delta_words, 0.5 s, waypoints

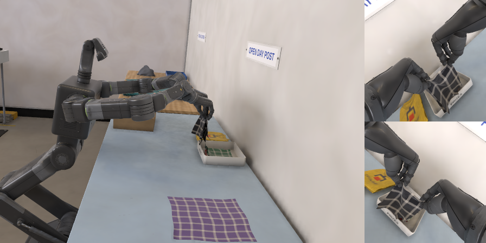R 162 437 1645, 27 94 23, 86 -34 38, 0, tips 15 42 124, 22 53 127, 4 54 125, -13 47 122, -27 48 109. L 154 436 1734, 31 93 -17, -92 35 21, 0, tips 16 -38 124, 20 -52 126, 4 -48 125, -13 -47 121, -28 -49 109. Base. Camera 674, 3 28 96, 100 -10 0

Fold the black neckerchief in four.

R right 79 down 4 away 7 tipaway 1 tipright 9 open 1t502517493i498487495m500497499r500501500l500500500 L right 78 down 4 away 9 tipaway 1 tipright 8t501482493i499513495m500504497r500500500l500500500 B500500500
